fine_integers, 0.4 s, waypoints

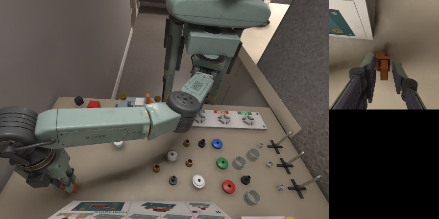R 686 -475 61, 0 0 -100, 8 -100 0, 25. Base. Camera 862 -238 571, -68 8 -73, 2 100 9
68615,-47516,6082,31387,1203,63,2465,0,0,0

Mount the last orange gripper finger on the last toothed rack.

68614,-47505,5823,31373,1204,57,767,0,-2,0
